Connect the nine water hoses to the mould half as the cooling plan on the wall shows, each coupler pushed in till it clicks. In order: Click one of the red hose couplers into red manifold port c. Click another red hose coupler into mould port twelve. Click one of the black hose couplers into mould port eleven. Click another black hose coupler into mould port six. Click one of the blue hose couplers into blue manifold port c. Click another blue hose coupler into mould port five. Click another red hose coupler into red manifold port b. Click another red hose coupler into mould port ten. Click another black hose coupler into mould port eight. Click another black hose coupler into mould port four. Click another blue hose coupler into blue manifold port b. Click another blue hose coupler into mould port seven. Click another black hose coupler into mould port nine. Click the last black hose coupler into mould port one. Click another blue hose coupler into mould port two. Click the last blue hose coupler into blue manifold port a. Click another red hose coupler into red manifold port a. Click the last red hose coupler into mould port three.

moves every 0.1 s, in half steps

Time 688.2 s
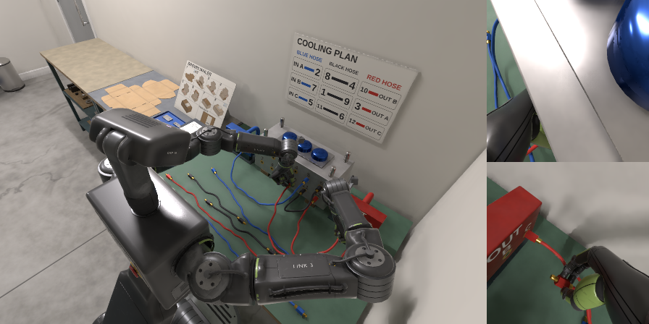C544 R588701375489598517570520432009t511538623i524562625m506562625r490543556l478542550e565627312 L556709441550583475562446443009t513466624i525441626m505442624r490457556l478458551e472648439

hold
hold
hold
R508504514493504500500
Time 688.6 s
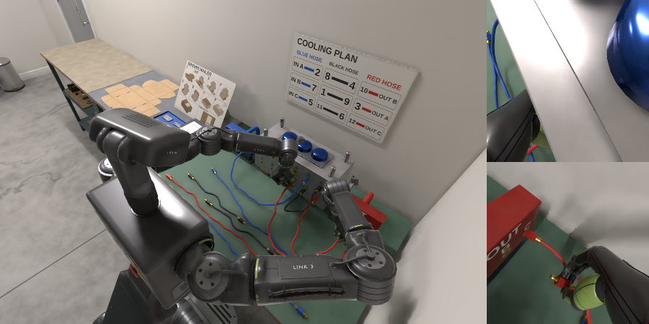C544 R588701375488598517570521432009t511538623i524562625m506562625r490543556l478542550e565628311 L556709441550583475562446443009t513466624i525441626m505442624r490457556l478458551e472648439

R518510529487508499500
R526514540484510499500
R534516545483512497500
R535514544488508496500e488516584
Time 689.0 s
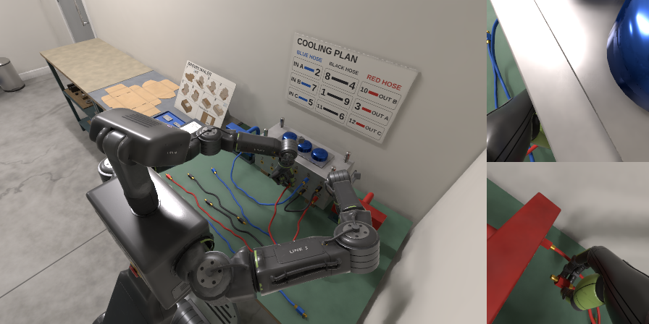C544 R594704382489599507565513425009t511538623i524562625m506562625r490543556l478542550e564630327 L556709441550583475562446443009t513466624i525441626m505442624r490457556l478458551e472648439

R534508542493504497500e485514569
R530502535
R524500527
R517498520
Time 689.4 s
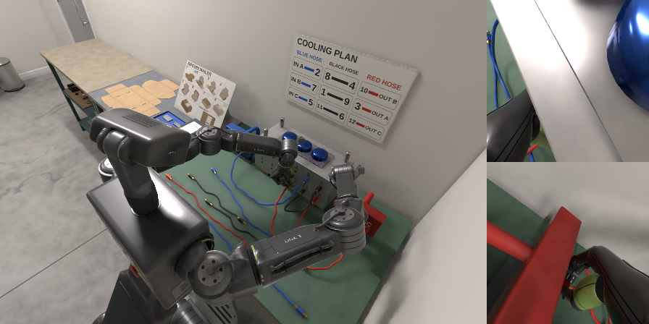C544 R602706390490599504564510424009t511538623i524562625m506562625r490543556l478542550e561633339 L556709441550583475562446443009t513466624i525441626m505442624r490457556l478458551e472648439

R510496515
R506498508
R501498504502500499500
hold
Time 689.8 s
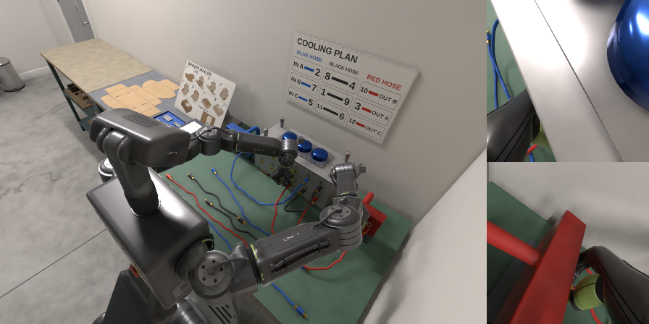C544 R603707391490599505564510424009t511538623i524563625m506562625r490543556l478542550e561634341 L556709441550583475562446443009t513466624i525441626m505442624r490457556l478458551e472648439

hold
R502494506500504500500
R504494509500506500500
R505496514500506500500
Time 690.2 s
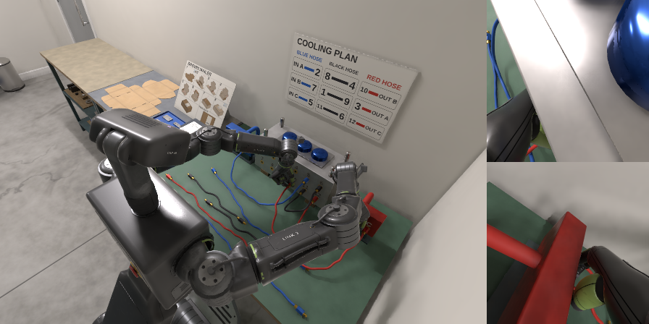C544 R604707392489599505562510422009t511538623i524562625m506562625r490543556l478542550e560635343 L556709441550583475562446443009t513466624i525441626m505442624r490457556l478458551e472648439

R505496514500506500500
R506494513502504499500
R508494514
R509496516502502496500
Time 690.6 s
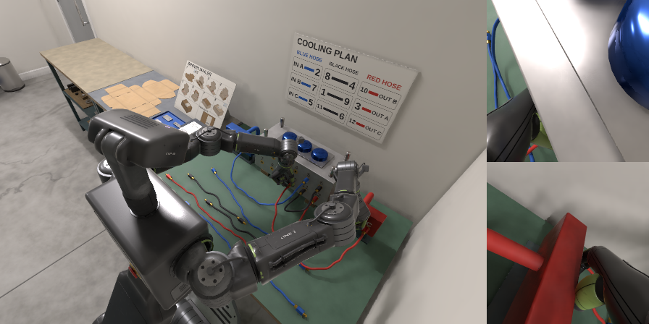C544 R604706393490599505559510420009t509538623i524562625m506562625r490543556l478542550e559636346 L556709441550583476562446443009t513466624i525441626m505442624r490457556l478458551e472648438

R510496518
R509496516502500496500
R510496518502500496500
hold
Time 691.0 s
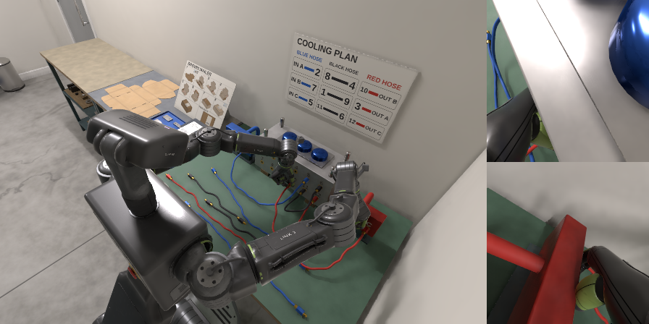C544 R605706393493599507559510420008t508539623i524562625m505562626r490543556l478542550e559636345 L556709441550583476562446443009t514466624i525441626m505442624r490457556l478458551e472648438

R508496514500500500500
R501496509500496500500
R498498504500494500500
R496498501
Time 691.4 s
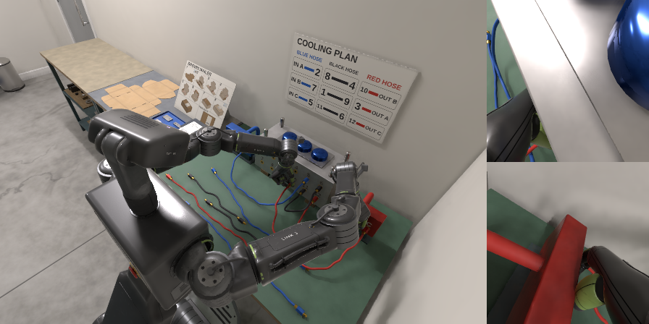C544 R605706393493599508561510421009t510538623i524563625m506562625r490543556l478542550e560635344 L556709441550583475562446443009t513466624i525441626m505442624r490457556l478458551e472648438

R494496502498496501500
R494496502
hold
hold
L496498501500500500500
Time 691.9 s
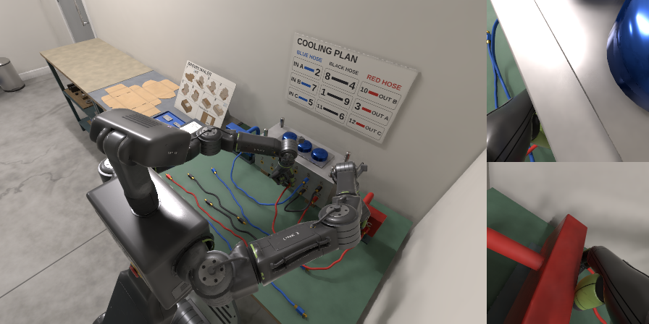C544 R605706393492599507562510422009t511538623i524563625m506562625r490543556l478542550e560634343 L556709441550583475562446443009t513466624i525441626m505442624r490457556l478458551e472648439

hold
L497498500
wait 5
Lt505470488
Rt507523490i498488496m500487494r500499501l500499501 L496498501t504475490i496514494m501510495r500500501l500500501
Rt505507497i499496498m500496497r500498504l500500503 L498498504502500499500t503490496i498504497m501501498r500501502l501502503
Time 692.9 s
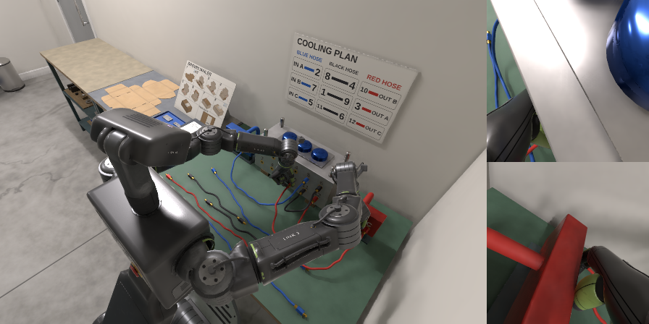C544 R605706393492599507562510422009t511538623i524563625m506562625r490543556l478542551e560634342 L556709441550583475562446443010t513466624i525441626m505442624r490457556l478458551e472648439

Rt504491501i500504500m500504500r500498508l501497507 Lt502505500i500493500m501492501r500502505l501503505
Rt504486501i500506500m500507500r500498508l501498505 Lt501510500i500491500m501489501r500502508l500502504
Rt503485501i500506500m500507500l500499503 Lt501511501i500491500m501489502l500501503
Rt502488500m500505500r500499503l500500502 L497498502i499495500m500494501r500501505
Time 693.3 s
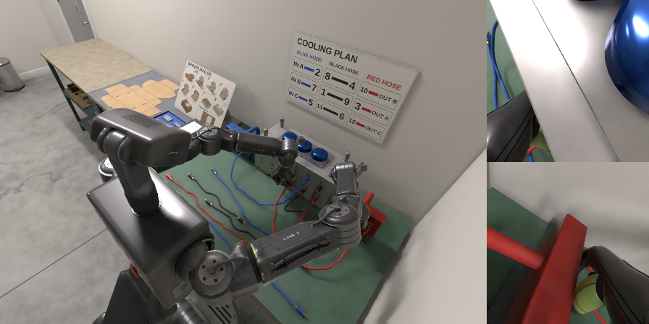C544 R604706393492599507562510422023t515529624i524567625m506567625r490540564l479540556e560634342 L556709442550583476562446443023t515472624i525434626m506433625r490459563l478461556e472648439

Rt501492500i500501500m500501500r500500502 Lt500503500m500499500r500500502l501500502
hold
R494490495500502497500l500500502 L494490495502500499500t500499500l500500502
R489478491t501500500 L489476491l500500502
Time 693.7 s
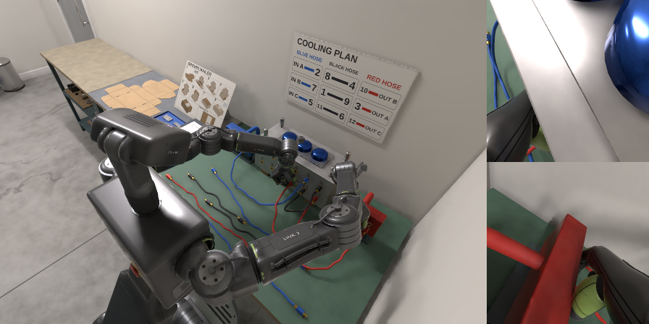C544 R604706393493599508562510422035t516519624i524569625m507569625r490540566l478540558e561634342 L556709442550583476562446442031t515476624i524430626m507430625r490460566l479461558e471648439

R480462482500500497500t500503500 L480462485502498499500
R473452475502500499500t499505500 L473452475502498499500
R468448469502500499500 L468448469
R466448465 L464448466
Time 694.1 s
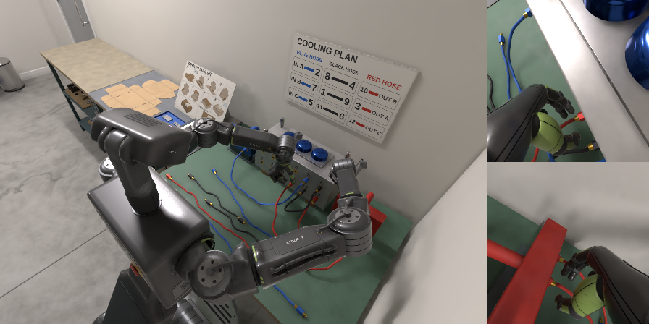C544 R600697388495599509562510422031t515523624i524569625m507569625r490540566l478540560e562627333 L551700437551583478562447442030t515476624i524430626m507430625r490459566l479461559e467642444

R467454467498500501500 L465454468
R468462471498500504500 L468464471498502501500
R474472477498500504500 L474474477497502502500
R480480482 L481480484
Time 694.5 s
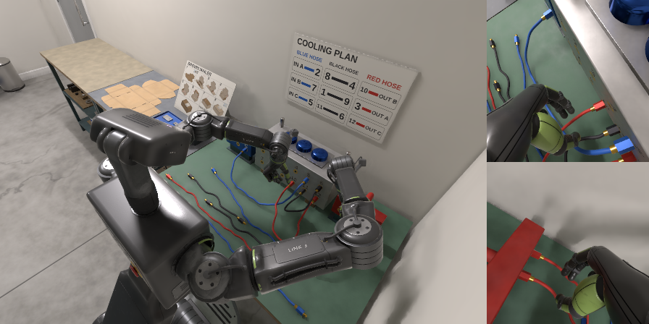C544 R594689382494599508562510422030t515524624i524569625m507569625r490540566l478540560e563622325 L545692431550583477562446442030t515476624i524430626m507430625r490459566l479461559e464638448

R488488489498500501500 L488486489
R492494496498500501500
hold
hold
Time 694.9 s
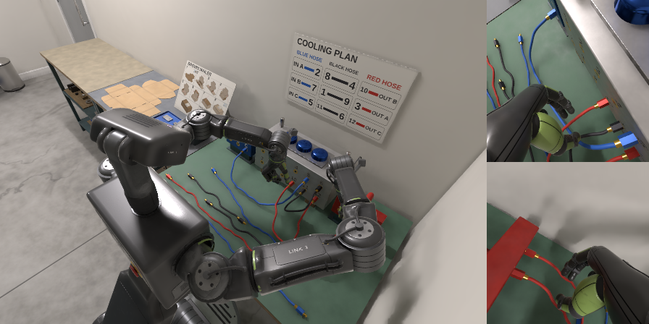C544 R592688380493599507562510422030t515524624i524569625m507569625r490540566l478540560e563621324 L544690429550583476562446442030t515476624i524430626m507430625r490459566l479461559e463637448

hold
R497496500 L496498498e502484496
Le504462492
Le504446488
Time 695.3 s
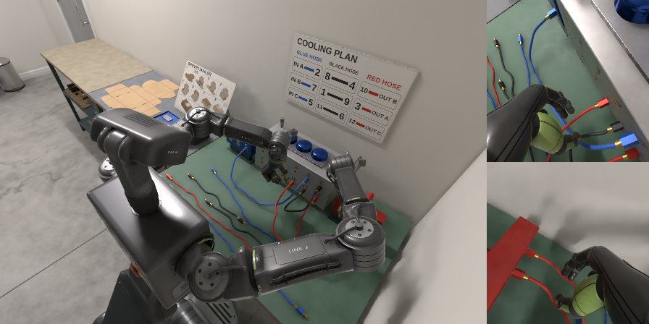C544 R592687380493599507562510422030t515524624i524569625m507569625r490540566l478540560e563621324 L544691429550583476562446442030t515476624i524430626m507430625r490459566l479461559e463633448

Le505440482
Le506438477
Le507440471
Le507446468
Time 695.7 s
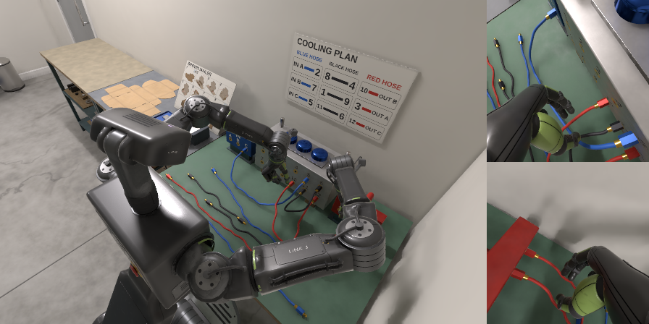C544 R592687380493599507562510422030t515524624i524569625m507569625r490540566l478540560e563621324 L544691429550583476562446442030t515476624i524430626m507430625r490459566l479461559e464620443

Le509452464
L497496500e511454460
Le512458458
Le511468460
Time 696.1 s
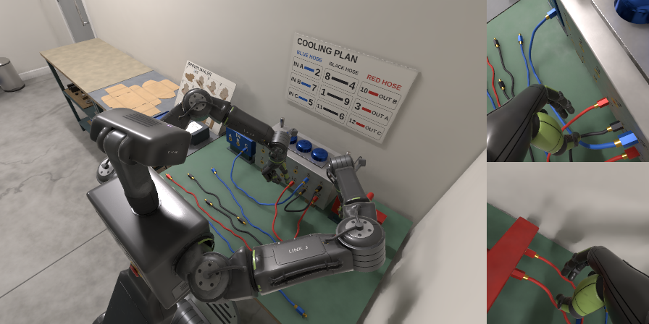C544 R592687380493599507562510422030t515524624i524569625m507569625r490540566l478540560e563621324 L544691429550583476562446442030t515476624i524430626m507430625r490459566l479461559e466609435

hold
hold
hold
hold
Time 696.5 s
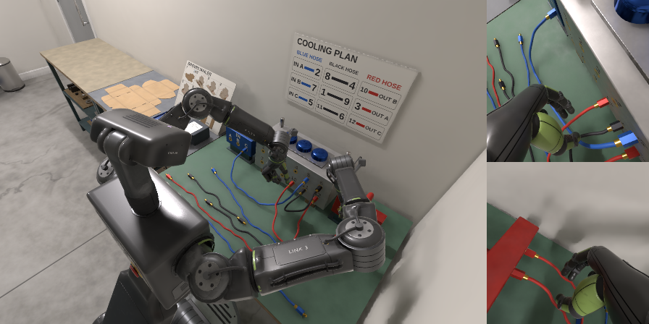C544 R592687380493599507562510422030t515524624i524569625m507569625r490540566l478540560e563621324 L544691429550583476562447442030t515476624i524430626m507430625r490459566l479461559e466607432

hold
Re497492507
Re492478510
Re488468514 L497498500
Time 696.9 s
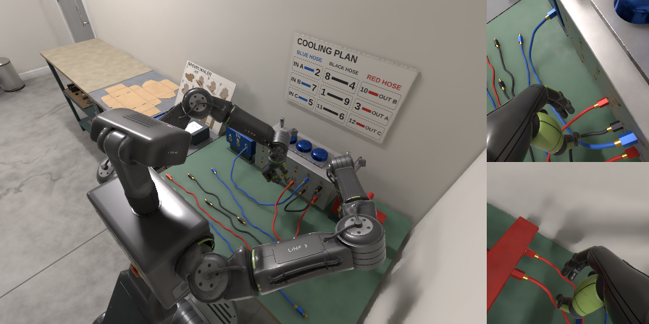C544 R592688380493599507562510422030t515524624i524569625m507569625r490540566l478540560e562619325 L544690429550583476562447442030t515476624i524430626m507430625r490459566l479461559e466607432

Re485466518
Re485468518
hold
R498496501
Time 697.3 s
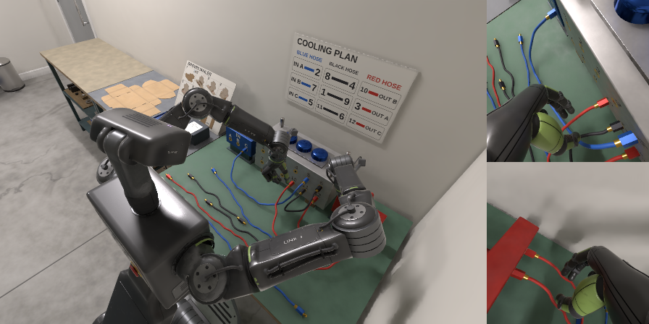C544 R592687380493600507562510422030t515524624i524569625m507569625r490540566l478540560e559613327 L544691429550583476562447442030t515476624i524430626m507430625r490459566l479461559e466607432

hold
hold
hold
R478494503500508500500 L493478500
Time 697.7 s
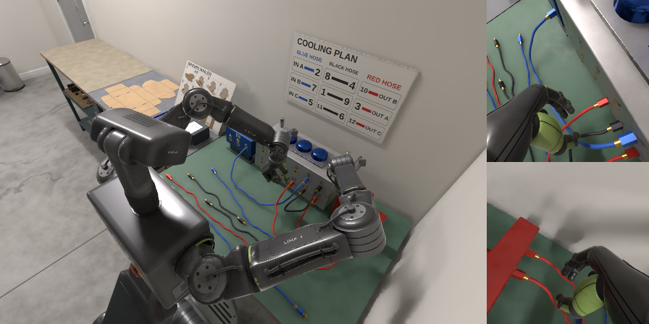C544 R592688381493599507562510422030t515524624i524569625m507569625r490540566l478540560e559613327 L544691429550583476562447442030t515476624i524430626m507430625r490459566l479461559e466607432

R458494510500516497500e502510510 L490456502500498500500e486494512
R438492516500522497500 L477438506501492502500e476490522
R426494520499528498500 L464430511501484504500e471488525
R414492524500534497500 L447424515503476508500e463486528
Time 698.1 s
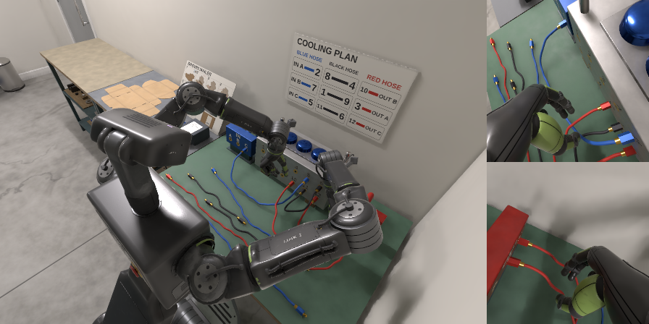C544 R581687384495600508549509413030t515524624i524569625m507569625r490540566l478540560e558613331 L540679431550584480566448446030t515476624i524430626m507430625r490459566l479461559e461603436

R408496525500538497500 L433426520505470511500e460482526
R408498525499538498500 L425434526506466513500
R408502525500536500500 L425446528505464514500
R408506525500536500500 L426464534503464515500e464486518
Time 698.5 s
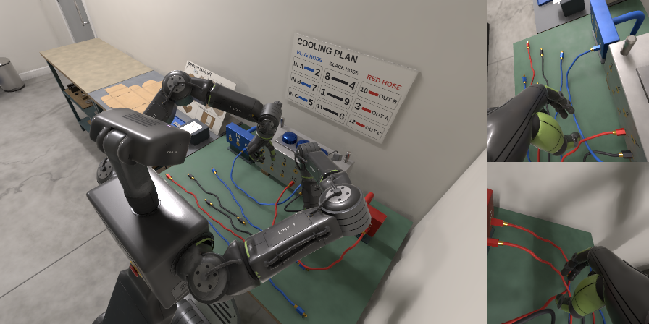C544 R562687389500600508523508403030t515524624i524569625m507569625r490540566l478540560e556612339 L525665437546589495581456462030t515476624i524430626m507430625r490459566l479461559e451597440

R408506525499538498500 L427478542503464515500e466502529
R409508527499538498500 L429492552502464513500
R406510527500538500500 L430504557500464514500
R406512527500538500500 L427512556499464516500
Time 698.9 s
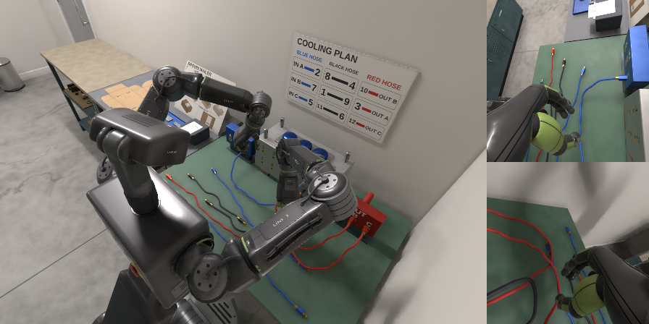C544 R543689395504600507495507400030t515524624i524569625m507569625r490540566l478540560e551613349 L510663448536593507593465486030t515476624i524430626m507430625r490459566l479461559e443597446

R408514525499538498500e473506548 L424518551499464516500
R410522524499536498500e472508547 L413520544498464514500
R410528524499536498500 L404520533498464514500
R410540524500538500500e482538544 L397518521496466512500
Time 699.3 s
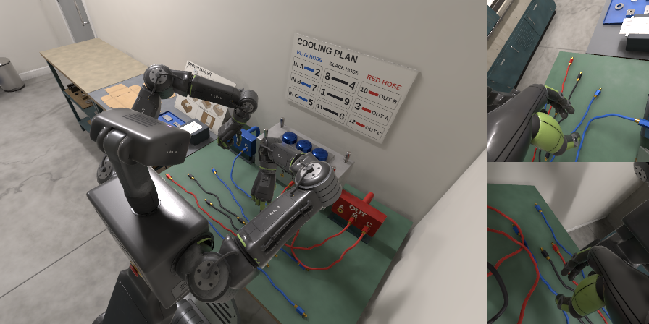C544 R523694400507600504468506405030t515524624i524569625m507569625r490540566l478540560e546615359 L491668459524596514596475512030t515476624i524430626m507430625r490459566l479461559e433599453

R412548525500536500500e487554541 L396520512496468512500e434500522
R422558521500532500500 L399528505495470511500
R435560516500528500500 L403536502495472511500
R452558512500522500500 L412554503495474511500e438544534
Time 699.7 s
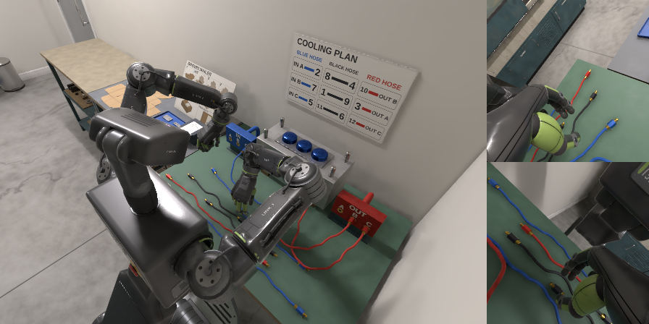C544 R506705405509600501446505416030t515524624i524569625m507569625r490540566l478540560e542625368 L469675461513598515592483534030t515476624i524430626m507430625r490459566l479461559e417600458

R465550510500514500500 L423570505494476509500e444568542
R477540506501510502500 L435584504496478508500e454578539
R487528502503506500500e499528506 L445590505497482507500e460580533
R493514497e503522500 L456592504496484505500e474574526
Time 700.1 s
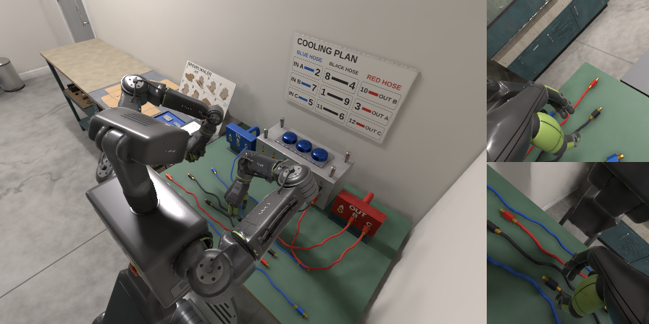C544 R500715407509600500439505421030t515524624i524569625m507569625r490540566l478540560e540632372 L453693463505599513586489549030t515476624i524430626m507430625r490459566l479461559e406616466

L466588504497488502500e479570519
R502498496500500500500 L473576504498490504500e488556514
R500498497 L478564503500492503500e494548509
L485548503500494500500e495542506
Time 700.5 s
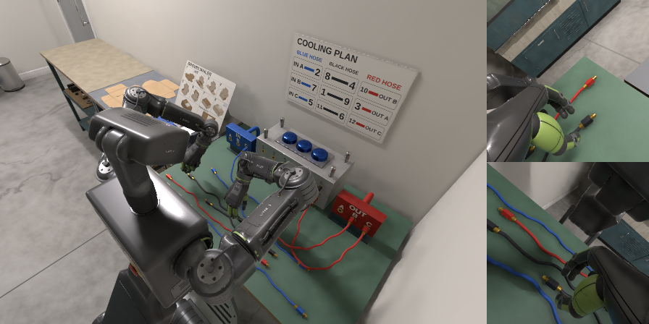C544 R500715407509600500439506421030t515524624i524569625m507569625r490540566l478540560e541633371 L448708464502599511582492556030t515476624i524430626m507430625r490459566l479461559e403629469

L491534501500496500500e493532505
L496516498
L498502497500500500500
hold
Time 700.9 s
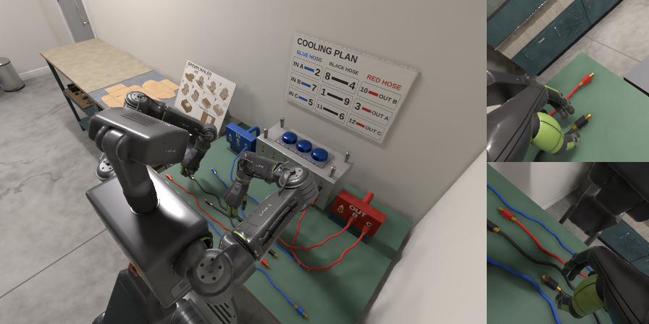C544 R500715407509600500439505421030t515524624i524569625m507569625r490540566l478540560e541633371 L446715465502599511581492558030t515476624i524430626m507430625r490459566l479461559e402633469

L500496497
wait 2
R502498496 L502498496
L504498495
R502498496
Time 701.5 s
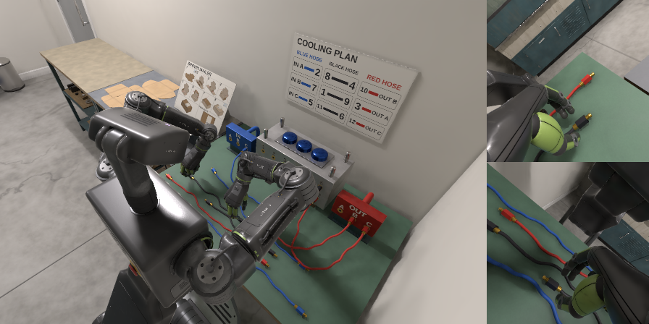C544 R500715407509600500439505421030t515524624i524569625m507569625r490540566l478540560e541633371 L446715465502599511581493558030t515476624i524430626m507430625r490459566l479461559e403633469

hold
hold
R499506488500496500500t500503500i500497500m500497500 L492504496
R500514483500492500500t500504500i500496500m500496500 L488512494
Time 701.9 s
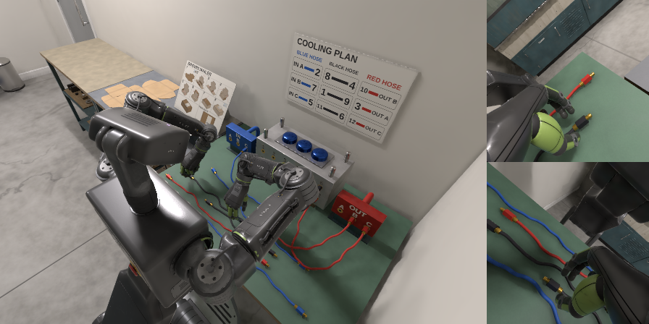C544 R500716406509600500441505420027t515525624i524568625m507568625r490540566l478540560e541633371 L446716465502599511581493558030t515476624i524430626m507430625r490459566l479461559e402633469

R501524484t500502500i499500500m500499500 L489522495
R500532490t501510498i499495499m500495498r500500498l501500498e503530500 L496528498e500522503
R501532494t500503500i500499500m500498500r500500499l501499500e504542499 L499530498e502532503
R500528497t501510498i500494499m500495499r500500498l501500498e501534502 L500528497
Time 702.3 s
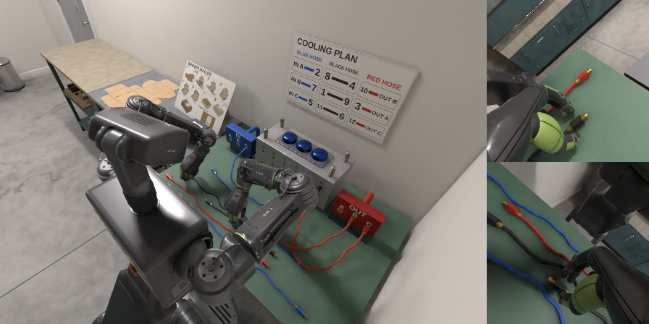C544 R501723404509600500442505419017t516532623i524565625m507564624r490540565l479539559e542639371 L445722464501599510581493558030t515476624i524430626m507430625r490459566l479461559e402637470

R500522497t499496501i500502501m500502501r500500501l500500501e498524504 L499520498
R499514496i500501501m500502501l500500501 L500514497
R499508496t499494501
hold
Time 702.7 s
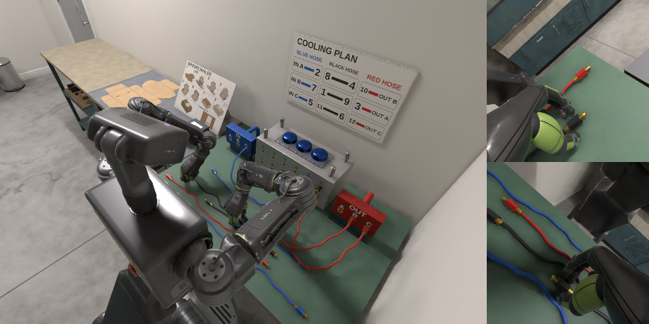C544 R500725404509600500442505419019t515528624i523563625m506562624r490540566l479539560e542641371 L444724464501599510581493558030t515476624i524431625m507431624r490459566l479461559e403639470

R500506500500498500500t500499501i501503501m500504502
Rt500501500
Rt500501500m500505502 Lm499499502
R500506497t500507500i500496501m500498502 Lt500495500i500505500m500503501
Rt500506500i500496500m500497501
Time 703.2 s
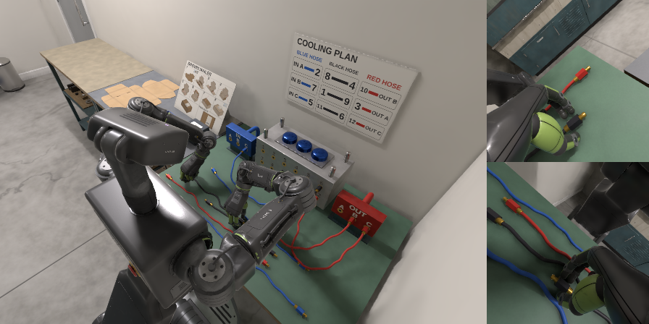C544 R500725404509600500443505418019t515529625i524563625m506563624r490540566l479539560e541641371 L444724464501599510581493558029t515475624i524431626m506432625r490459566l479461559e403639470

Rt500506500i500495500m500497501 L502506499t500495500i500505500m500504501
Rt500500499i500500499m500495500 Lt500495500i500505500m500504501
Rm500498500 Lt500496500i500505500
Rt501515496i499493498m500497499r500500499l500500499 Lt500496500i500506500m500504501
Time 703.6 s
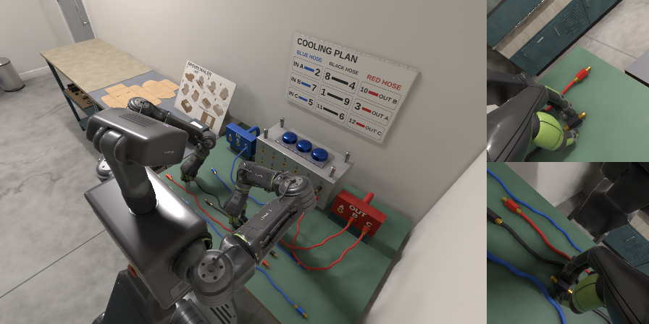C544 R500725404508600500443505418016t515529625i524562625m507559625r490540566l479539560e541642371 L444724464501600510581493558018t515469625i524436626m507436625r490459566l479461559e403639470

Rt503527491i498488497m499493497r500500497l500500497 L503506500t500501500i500501500m500504501
Rt504534487i497484495m499489495l501500497 Lm500505500
Ri497484494m499488494r500500497 Lm500505500
Ri497483494r500500497l501501498 Lt501492498i499506498m499501499
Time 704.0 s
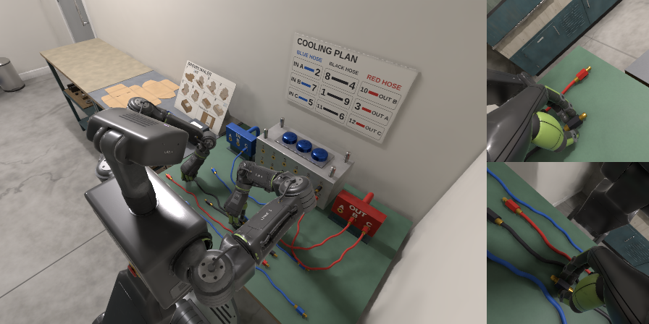C544 R500725404509600500443505418012t515533624i523561626m506560625r490540563l479539557e541642371 L444724464501599510581493558018t515471625i524436626m507440625r490459566l479461559e403639470

Rl500500498 Lt502480494i498511497m499505498r500500498l500500498
Ri498485494r500500497l500500498 Lt503471489i497516495m499509496r500500497l501500497
Rr500500497l500500498 Lt503471488i497515495m499512495
Li497516494r500500497l501499497
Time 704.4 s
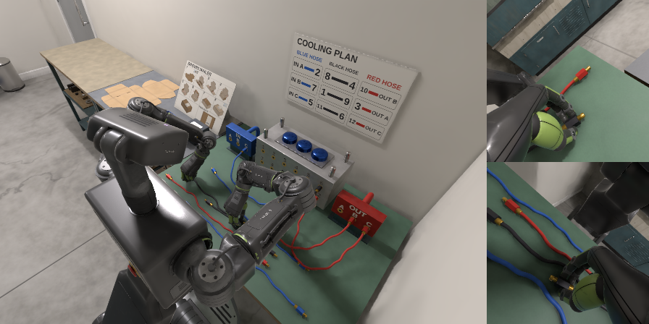C544 R500725404509600500442505418009t515535624i524560625m506559624r490540560l479539554e541642371 L444724464501599510581493558011t515466624i523439625m506440624r490460563l479461557e403639470

Rr500501497l500501498 Lr500500497
Lm500512494l500500498
Lr500500497l500500498
Rr499501499l500501499
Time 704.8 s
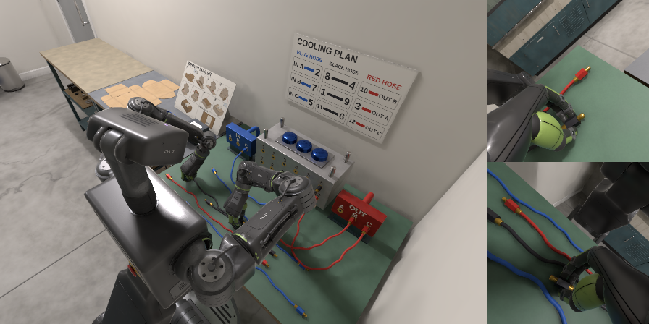C544 R500725404509600500442505418009t515535624i524560625m506559624r490541557l479540552e541642371 L444724464501599510581493558011t514466624i523439625m506441624r490460561l479460554e403639470

Lr500499497l500499498
hold
Rr500501499l500501499
Li498515495r499499498l500499499
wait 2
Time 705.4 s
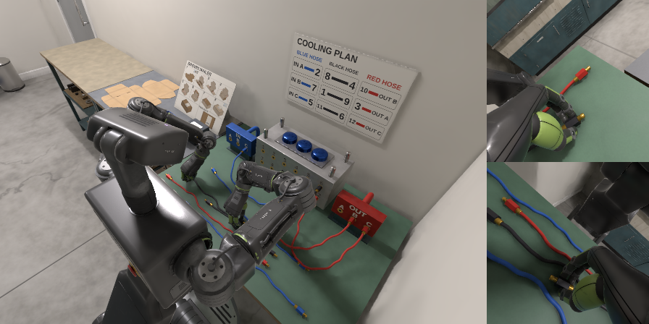C544 R500725404509600500442505418009t515535624i524560625m506559624r490542556l478542551e541642371 L444724464501599510581493558011t514466624i523440625m506441624r490458557l478459551e403639470

L502498499500500500500
hold
hold
hold
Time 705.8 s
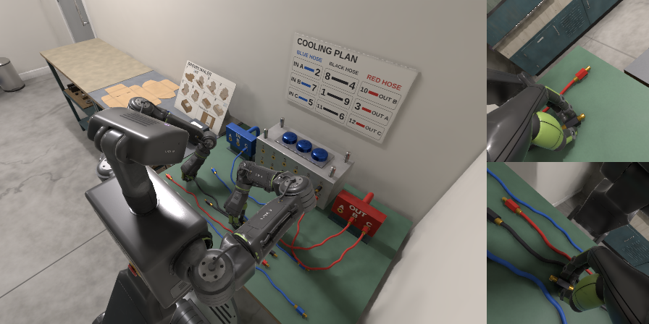C544 R500725404509600499442504418009t515535624i524560625m506559624r490542556l478542551e541642371 L445724464501599510581494558011t514466624i523440625m506441624r490458556l478459551e403639470

hold
L500498497
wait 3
Lt501486495i499507497m500506497
Lt500499500i500501500m500501500
Lt500502500i500498500m500498500
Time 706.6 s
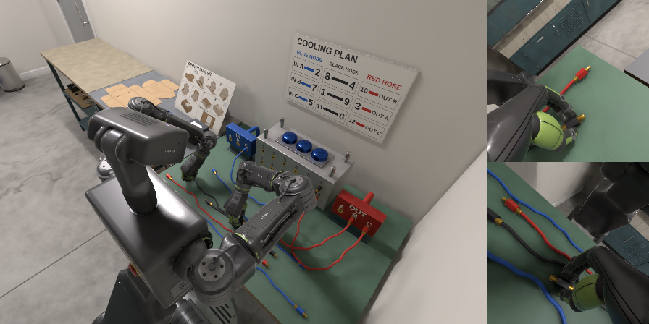C544 R500725404509600500442505418009t515535624i524560625m506559624r490542556l478542551e541642371 L445724464501599510581493558013t514468624i523440625m506440624r490458556l478459551e403639470

Lt500504500i500496500m500496500
Lt501508500i500490500m500491500r500501502l500501502
Lt501508500i500490500m500491501l500501504
Lt501505500m500494501r500501506l500501503
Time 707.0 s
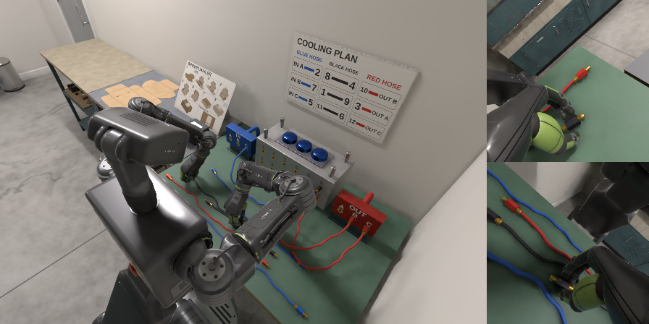C544 R500725404509600500442505418009t515535624i524560625m506559624r490542556l478542551e541642371 L445724464501599510581493558029t515476624i523431625m506432624r490459558l478460554e403639470

Lr500501504l501501505
Lm500497501l501501504
Lr500500502l501501504
L500492497r500500502
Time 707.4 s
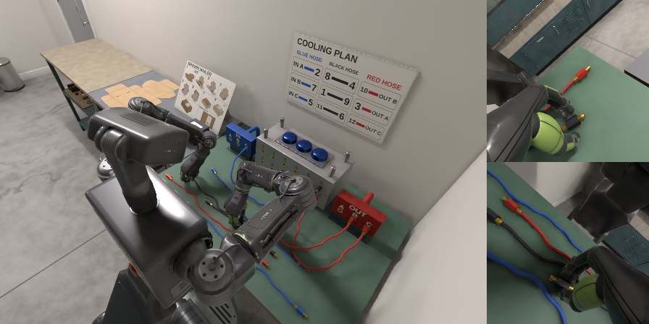C544 R500725404509600500442505418009t515535624i524560625m506559624r490542556l478542551e541642371 L445724464501599510581493558031t515476624i523429625m506432624r490460562l479461558e403639470

L502482499i500501500m500497501r500500502
L504470499i500502500m500499501r500500502
L506462498m500501500r500500502
L508462497
